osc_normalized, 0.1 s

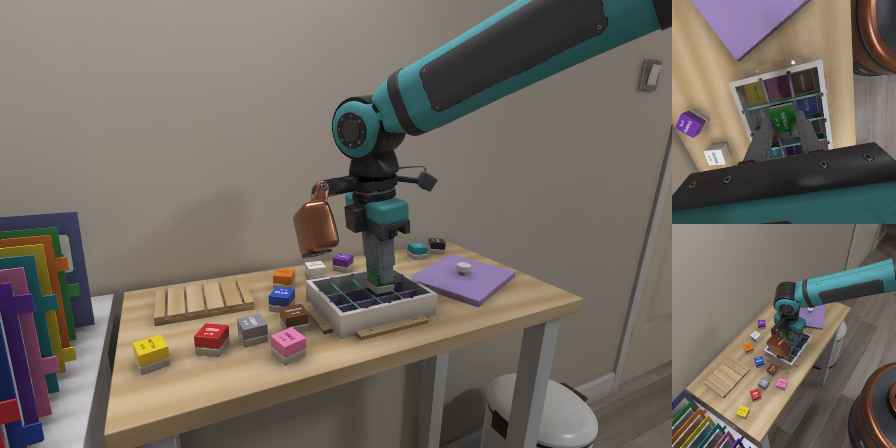R 662 128 62, -2 -13 -99, -99 15 0, 32. Camera 234 505 294, 80 -54 -27, -56 -83 1

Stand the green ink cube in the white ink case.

[0.000, 0.000, -0.031, 0.000, 0.000, 0.000, 0.57]
